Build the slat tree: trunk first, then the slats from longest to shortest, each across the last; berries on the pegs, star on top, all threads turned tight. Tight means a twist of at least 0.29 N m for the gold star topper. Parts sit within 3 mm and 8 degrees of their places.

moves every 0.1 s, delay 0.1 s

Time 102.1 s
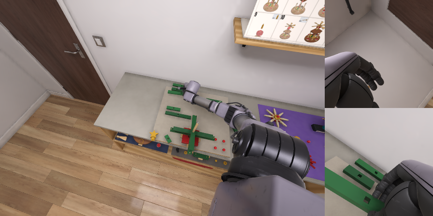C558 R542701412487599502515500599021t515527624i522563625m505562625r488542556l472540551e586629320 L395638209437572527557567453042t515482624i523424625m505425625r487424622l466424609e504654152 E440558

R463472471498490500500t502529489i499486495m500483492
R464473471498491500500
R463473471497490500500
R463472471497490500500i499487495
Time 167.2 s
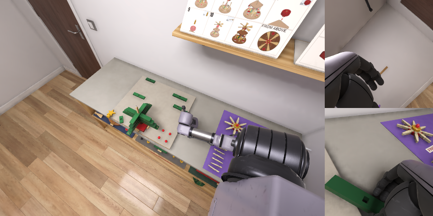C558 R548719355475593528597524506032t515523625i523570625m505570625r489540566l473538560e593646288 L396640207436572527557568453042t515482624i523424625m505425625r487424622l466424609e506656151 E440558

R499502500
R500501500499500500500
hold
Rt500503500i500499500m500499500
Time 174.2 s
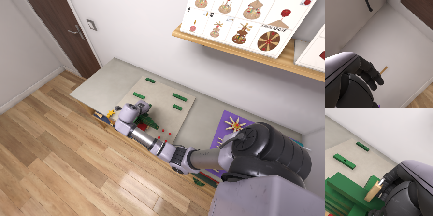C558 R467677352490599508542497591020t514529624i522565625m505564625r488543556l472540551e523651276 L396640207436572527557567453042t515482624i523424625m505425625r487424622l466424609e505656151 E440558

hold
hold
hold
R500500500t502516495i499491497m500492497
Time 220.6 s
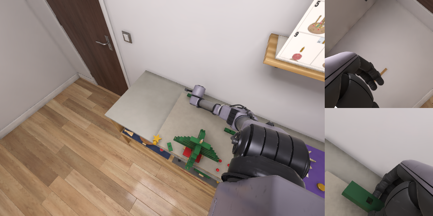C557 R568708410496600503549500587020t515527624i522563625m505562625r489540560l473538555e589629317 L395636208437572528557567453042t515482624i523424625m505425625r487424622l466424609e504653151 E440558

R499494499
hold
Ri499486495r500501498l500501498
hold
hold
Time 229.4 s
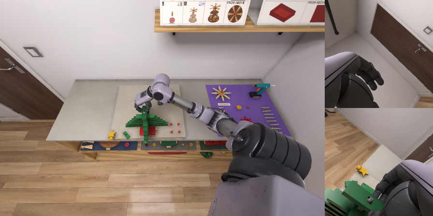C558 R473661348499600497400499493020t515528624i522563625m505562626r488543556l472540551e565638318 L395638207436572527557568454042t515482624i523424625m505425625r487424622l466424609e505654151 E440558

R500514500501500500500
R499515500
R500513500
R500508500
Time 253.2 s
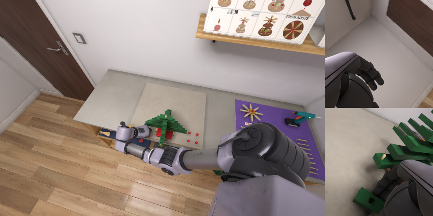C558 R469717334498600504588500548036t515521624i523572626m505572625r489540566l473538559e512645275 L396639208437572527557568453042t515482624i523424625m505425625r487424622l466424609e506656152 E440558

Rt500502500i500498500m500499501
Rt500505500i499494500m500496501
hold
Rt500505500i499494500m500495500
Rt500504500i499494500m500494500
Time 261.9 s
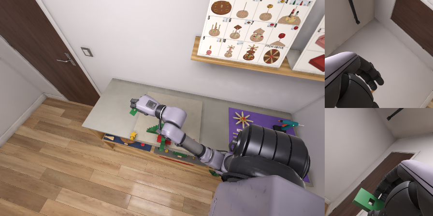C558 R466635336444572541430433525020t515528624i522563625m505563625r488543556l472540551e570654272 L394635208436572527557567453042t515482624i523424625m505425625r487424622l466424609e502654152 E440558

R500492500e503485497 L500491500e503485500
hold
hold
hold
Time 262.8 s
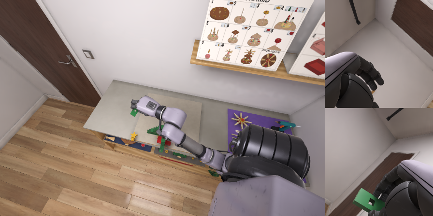C558 R468640336445574539429434525020t514528624i522563625m505563625r488543556l472540551e574655273 L395639208436572527557568454042t515482624i523424625m505425625r487424622l466424609e504655152 E440558

R527537506490496487500
R529540507490496486500
R529540507490496486500
R528540507489495486500
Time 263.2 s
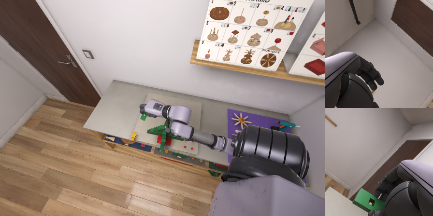C558 R478655338457586527418450528020t514528624i522563625m505563625r488543556l472540551e592645289 L395639208436572527557567454042t515482624i523424625m505425625r487424622l466424609e504655152 E440558

R528540507489495486500
R529541507489495485500
R528540506490496485500
R528541507490496485500
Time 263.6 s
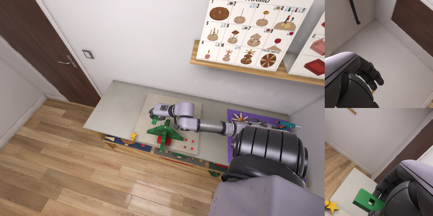C558 R491673340475596510408473528020t514528624i522563625m505563625r488543556l472540551e603631304 L395639208436572527557567454042t515482624i523424625m505425625r487424622l466424609e504655152 E440558

R526539506490496487500
R521530505492496490500
R515521503495497492500 L500500500
R507510502497499496500
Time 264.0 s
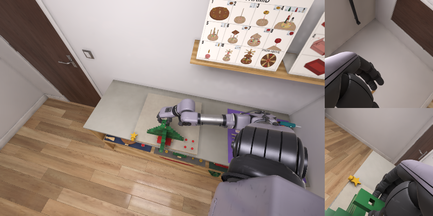C558 R503689342493600496403494525020t514528624i522563625m505563625r488543556l472540551e604626311 L395639208436572527557567454042t515482624i523424625m505425625r487424622l466424609e504655152 E440558

hold
hold
hold
hold
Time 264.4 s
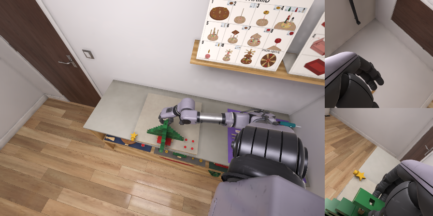C558 R505692343497600493403498524020t514528624i522563625m505563625r488543556l472540551e604626311 L395639208436572527557568454042t515482624i523424625m505425625r487424622l466424609e505655152 E440558

hold
R500503499501500499500
R500506499
R500510499501500500500
R501511500501500500500t505529489i499482493
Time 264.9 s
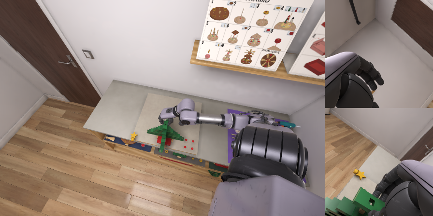C558 R505693343497600494403499524020t514528624i522563625m505563625r488543556l472540551e603628309 L395639208436572527557567454042t515482624i523424625m505425625r487424622l466424609e505655152 E440558

R501513499
R500512499
R499510500
R500507500
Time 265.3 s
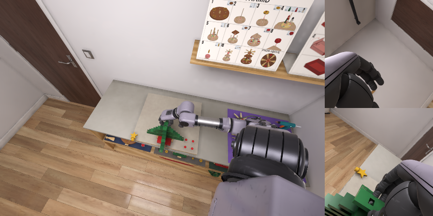C558 R505698342497600495403499524020t515528624i522563625m505563625r488543556l472540551e601632305 L395639208436572527557567454042t515482624i523424625m505425625r487424622l466424609e505655152 E440558

hold
R500501500
hold
hold
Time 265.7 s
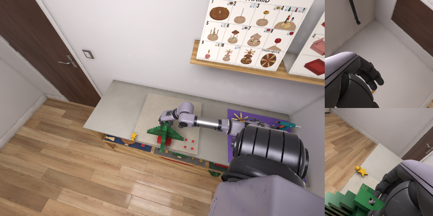C558 R505700343497600495403499524020t515528624i522563625m505563625r488543556l472540551e600634304 L395639208436572527557568454042t515482624i523424625m505425625r487424622l466424609e504655152 E440558

hold
hold
R501500499
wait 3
R500501500
R500502500500499500500
R500503500
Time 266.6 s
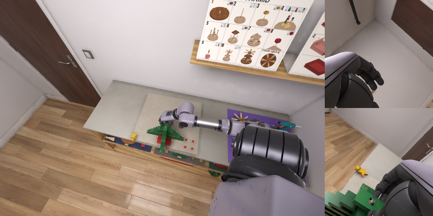C558 R505700342497600495403499524020t515528624i522563625m505563625r488543556l472540551e600634304 L395639208436572527557568454042t515482624i523424625m505425625r487424622l466424609e504655152 E440558

R500503500500499499500
hold
hold
hold
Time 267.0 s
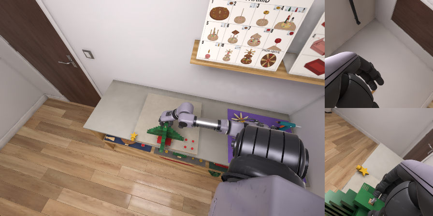C558 R505701342498600495403499523020t515528624i522563625m505563625r488543556l472540551e599634304 L395639208436572527557568454042t515482624i523424625m505425625r487424622l466424609e505655152 E440558

Rt501515496i499491497m500493498
Rt500499500i500499500m500499500
Ri500501500m500501500
hold
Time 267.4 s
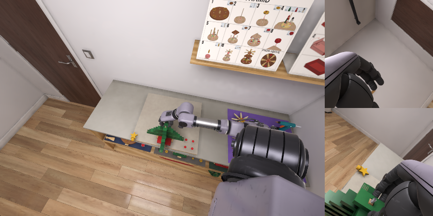C558 R505701342498600495403499523023t515526624i522564625m505564626r488543556l472540551e599634304 L395639208436572527557568454042t515482624i523424625m505425625r487424622l466424609e505655152 E440558

Rt500500499i500501500m500501500
Ri500501500m500501500
Rt500496500i500505500m500505500r500500501
Rt500494500i501507499m500507499r500498505l500498504
Rt500496501i501505500r500497506l501498505
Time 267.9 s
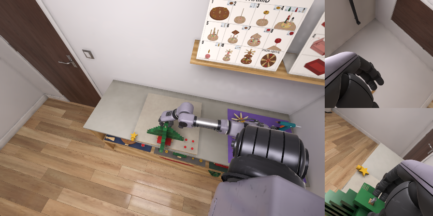C558 R505701342498600495403499523027t515524624i522567625m505567626r488543556l472540551e600634304 L395639208436572527557567454042t515482624i523424625m505425625r487424622l466424609e504655152 E440558

Rt500499500r500498506l501498506
R500497501t500501500r500500505l500499504
R500492504r500500504l500500503
R501491504
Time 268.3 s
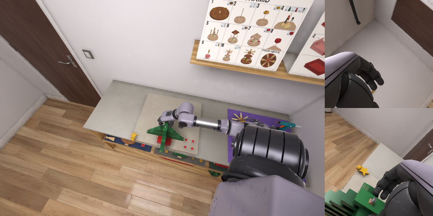C558 R505701343498600495403499523036t515521624i523572625m505572625r489540563l473538558e600634304 L395639208436572527557567454042t515482624i523424625m505425625r487424622l466424609e504655152 E440558

Rl500500501
hold
hold
hold
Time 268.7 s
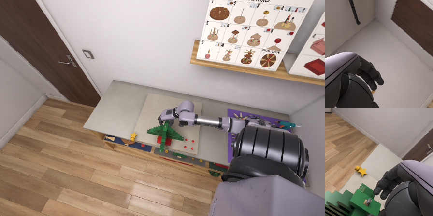C558 R505698344498600495403499523036t515521624i523572625m505572625r489540566l473538559e601632306 L395639208436572527557567454042t515482624i523424625m505425625r487424622l466424609e504655152 E440558

Rt500499501i500502501m500499500
Rt500492502i501510502m500491496
Rt500481502i502521502m500479480
Rt500473499i503526499m500474461
Rt500476497i502521497m500483458
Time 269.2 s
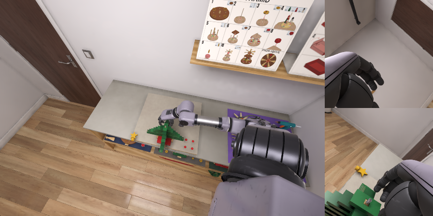C558 R505698344498600495403499523045t515512626i524584628m505560617r489540566l473538560e601632306 L395639208436572527557567454042t515482624i523424625m505425625r487424622l466424609e504655152 E440558

hold
Rm500498492
Rm500500497
hold
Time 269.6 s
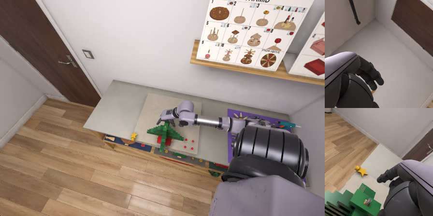C558 R505698344498600495403499523070t515488623i526603625m505543577r489540566l473538560e601632306 L395639208436572527557568454042t515482624i523424625m505425625r487424622l466424609e504655152 E440558

R504499504501502500500t500503501i500497501
R511498509501506500500t500506501i499493500
R520496516500511500500t500509501i499490500
R526495521500516499500t500510500i499491499
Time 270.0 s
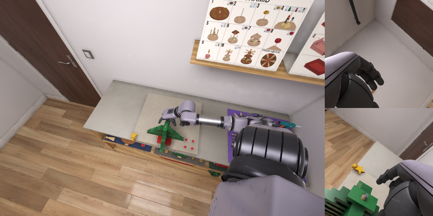C558 R508698346498600495404499528062t515493624i525597626m505543575r489540566l473538560e603629307 L395639208436572527557567454042t515482624i523424625m505425625r487424622l466424609e504655152 E440558

R529497522501519499500t500510500i499491500
R529502517501519500500t500510500i499491500
R527511508500519500500t500510500i499490500
R523522497500519499500t500511500i499490500
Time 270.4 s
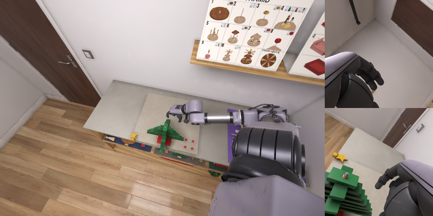C558 R520697354498600497415500552043t515506624i524584626m505543575r489540566l473538560e610618313 L395639208436572527557567454042t515482624i523424625m505425625r487424622l466424609e504655152 E440558

R520531489501520499500t500511500i499489500
R518534485501520499500t500510500i499489500
R518534486501519499500t500508500i500495500
R519535486501519499500t500507500i500496500
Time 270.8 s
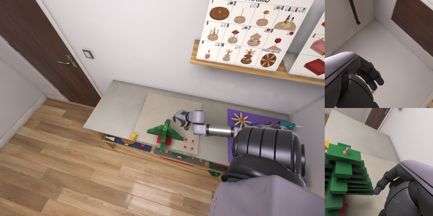C558 R529710350498600498433501575023t515519624i523571626m505543575r489540566l473538560e611628297 L395639208436572527557567454042t515482624i523424625m505425625r487424622l466424609e504655152 E440558

R519534485501519499500t500504499i499491498m500500499l500500499
R519534485501519499500t500499500i500498500m500500499l500499500
R519534485501519500500t500501500m500501500l500500501
R519534486500519500500t501507499i500495499m500500499l500501500
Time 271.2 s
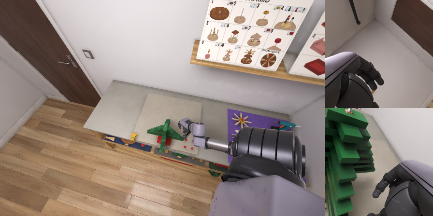C558 R537724344499600499456500590017t515523624i522566625m505544574r489540566l473537559e607638281 L395639208436572526557567454042t515482624i523424625m505425625r487424622l466424609e505655152 E440558

R519534486500519499500t501518496i498484495m500500497r500500497l500500498
R519534486501519499500t499500500i500502500m500500501r500500501l500500499
R516529487501517499500i501509502m500500502r500500501l500500501
R513522490500513499500t499491502
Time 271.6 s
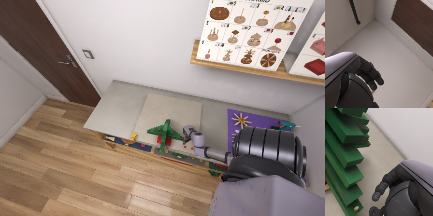C558 R545739338499600500483500598007t515531623i522561624m505544573r489540565l473538558e600643271 L395639208436572526557568454042t515482624i523424625m505425625r487424622l466424609e505655152 E440558

R507513495500508500500
hold
hold
hold
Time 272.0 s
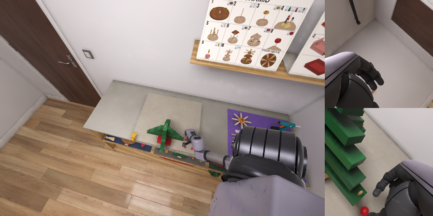C558 R548744336500600500492500600016t514525624i522568625m505544574r489540566l473538560e597646268 L395639208436572527557567454042t515482624i523424625m505425625r487424622l466424609e504655152 E440558

R500500500
R500503500
R500509501
R500515501
R501520501
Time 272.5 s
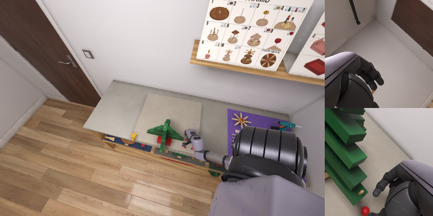C558 R548745336500600500492500600016t514525624i522568625m505544574r489540566l473538560e596646268 L395639208436572527557567454042t515482624i523424625m505425625r487424622l466424609e504655152 E440558

R501520501
R500517501
R500512500
R500507499
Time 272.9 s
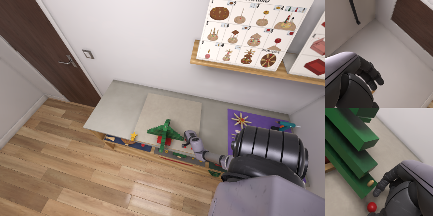C558 R548753337500600500492500600016t514525624i522568625m505544574r489540566l473538560e591649270 L395639208436572527557567454042t515482624i523424625m505425625r487424622l466424609e505655152 E440558

R500503500
R500502500t501500500
hold
Rt501501500
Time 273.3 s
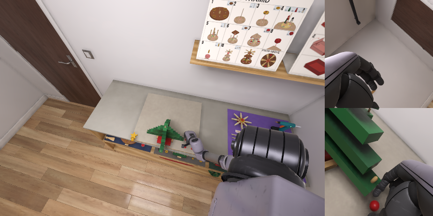C558 R547754335499600500492500600017t514524624i522567625m505544574r489540566l473538560e588648269 L394638207436572527557568453042t515482624i523424625m505425625r487424622l466424609e503654151 E440558

hold
R500501499i500501501
R500500498
Rt501503500i500498500
R500500499t500504500i499494500
Rt500504500
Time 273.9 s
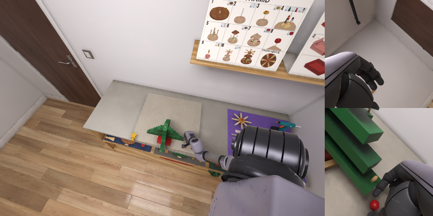C558 R548754336499600500492500600015t515526624i522568626m505544574r489540566l473538560e590649271 L395639208436572527557567454042t515482624i523424625m505425625r487424622l466424609e504655152 E440558

Rt500504500i500493499
Rt500504500i499493499
Ri500494500
Rt500501500i500499500
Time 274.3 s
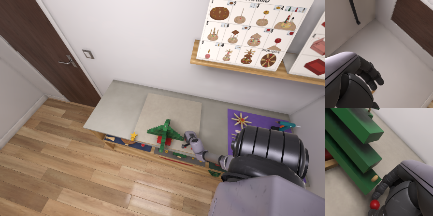C558 R548754336500600500492500600007t515530624i522560626m505544574r489540566l473538560e590649270 L395639208436572527557568454042t515482624i523424625m505425625r487424622l466424609e504655152 E440558

Rt501503499i500497498m500500498r500500498l500500498
Rt501504499m500500497r500500497
Rt501506499i500494499m500500497r500500497l500500497
Rm500500497r500501498
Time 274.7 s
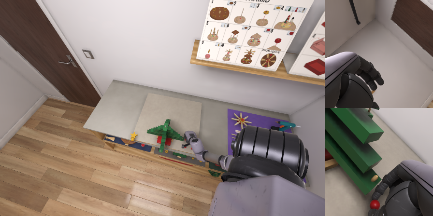C558 R548755336500600500492500600006t515531624i522559625m505544572r489540563l473538558e590649270 L395639208436572527557568454042t515482624i523424625m505425625r487424622l466424609e504655152 E440558

Rm500500497r500501498l500500498
Rl500501498
hold
hold
R500497500
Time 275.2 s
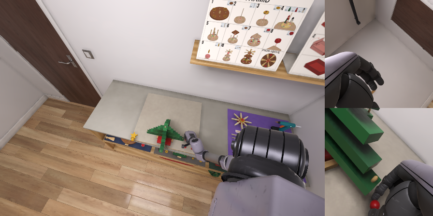C558 R548754336500600500492500600006t515531625i521559626m505544569r489541561l473539555e590649270 L395639208436572527557568454042t515482624i523424625m505425625r487424622l466424609e504655152 E440558

R500493500
R500485500
R500479500
R500480500
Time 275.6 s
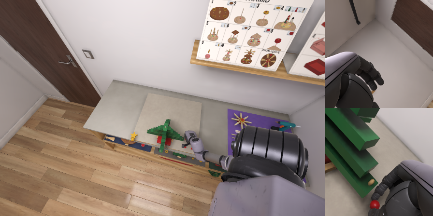C558 R548751336500600500492500600006t515531625i521559626m505544569r489541561l473539555e592648270 L395639208436572527557568454042t515482624i523424625m505425625r487424622l466424609e504655152 E440558

R500487500
R500494500
hold
hold
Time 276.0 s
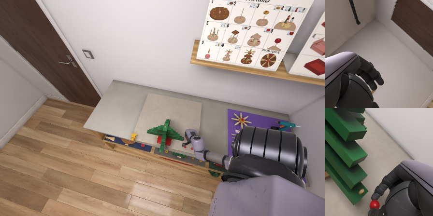C558 R548745336500600500492500600006t515531625i521559626m505544569r489541561l473539555e596646268 L395639208436572527557567454042t515482624i523424625m505425625r487424622l466424609e504655152 E440558

R498491500500505499500
R497482499500510499500
R496473498500514500500
R496469497500518500500
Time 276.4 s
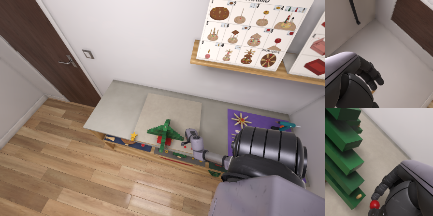C558 R547741336500600500499500600006t515531625i521559626m505544569r489541561l473539555e597646267 L395639208436572527557568454042t515482624i523424625m505425625r487424622l466424609e504655152 E440558

R492472495500520500500
R488480494500520500500
R486492493500516500500
R487502494500511499500
